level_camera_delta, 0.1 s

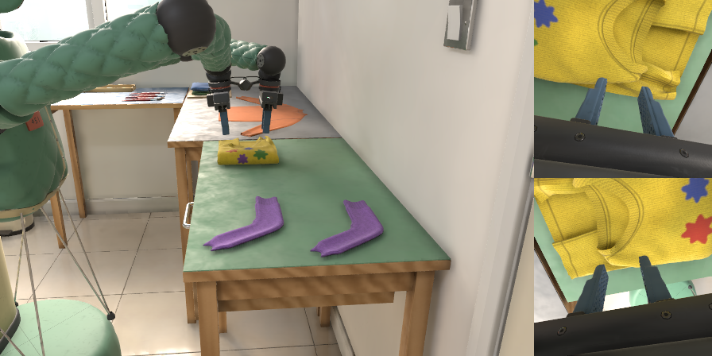R -130 364 1410, 9 100 1, 9 0 -100, 40. L -5 363 1428, -9 100 0, -8 0 100, 40. Base. Camera 1220, 0 35 94, 100 0 0

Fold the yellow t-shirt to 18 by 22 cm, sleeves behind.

R500502500 L499503500 B500500500
